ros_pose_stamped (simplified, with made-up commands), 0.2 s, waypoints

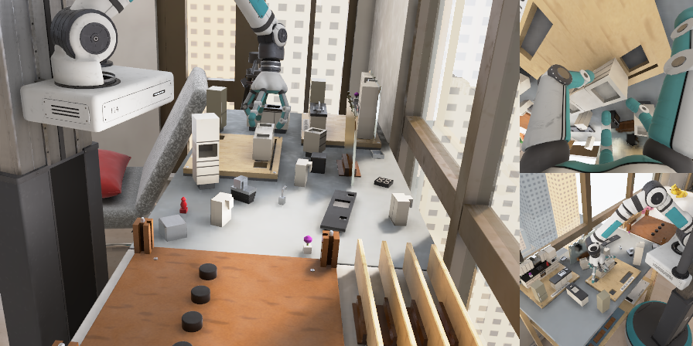R 352 424 83, 8 -26 -96, 96 28 0, 69, tips 0 -43 147, 112 -37 129, 25 35 147, -25 35 147, -113 -37 129. Base. Camera 851 -969 518, -32 87 -37, 93 36 4
pose: {position: {x: 0.3523, y: 0.4241, z: 0.0835}, orientation: {x: 0.596, y: 0.791, z: -0.081, w: 0.110}}
gripper: {position: 0.0694}
thumb: {thumb_x: 0.0000, thumb_y: -0.0425, thumb_z: 0.1465}
index: {index_x: 0.1125, index_y: -0.0365, index_z: 0.1290}
middle: {middle_x: 0.0250, middle_y: 0.0346, middle_z: 0.1466}
ring: {ring_x: -0.0254, ring_y: 0.0345, ring_z: 0.1469}
little: {little_x: -0.1129, little_y: -0.0369, little_z: 0.1291}
base: {forward: 0.0000, left: 0.0000, turn_left: 0.000}

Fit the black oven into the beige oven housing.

pose: {position: {x: 0.3732, y: 0.4131, z: 0.1026}, orientation: {x: 0.605, y: 0.788, z: -0.069, w: 0.096}}
gripper: {position: 0.0762}
thumb: {thumb_x: 0.0000, thumb_y: -0.0475, thumb_z: 0.1465}
index: {index_x: 0.1124, index_y: -0.0370, index_z: 0.1289}
middle: {middle_x: 0.0280, middle_y: 0.0386, middle_z: 0.1466}
ring: {ring_x: -0.0284, ring_y: 0.0385, ring_z: 0.1469}
little: {little_x: -0.1122, little_y: -0.0366, little_z: 0.1296}
base: {forward: -0.0001, left: -0.0002, turn_left: 0.000}
